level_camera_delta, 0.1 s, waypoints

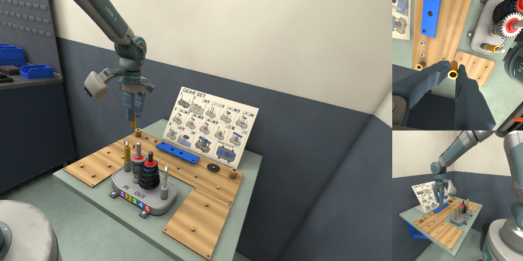R -204 309 644, 0 100 1, -44 1 -90, 18. Base. Camera 503, 7 45 89, 99 -16 0

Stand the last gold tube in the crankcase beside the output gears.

R545480440498500500492 B500500500
